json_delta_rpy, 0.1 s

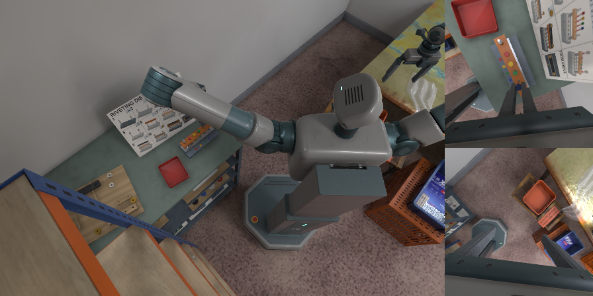R 452 -414 314, 0 0 -100, 0 -100 0, 128. L 295 534 151, 0 0 -100, 87 50 0, 14. Base. Camera -356 377 1253, 42 4 -91, 3 -100 -3

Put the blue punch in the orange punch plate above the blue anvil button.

{"left": {"position": {"x": 0.0, "y": 0.4, "z": -5.0}, "rotation": {"roll": 0.4, "pitch": -0.5, "yaw": 0.0}, "grip": 0.00}}
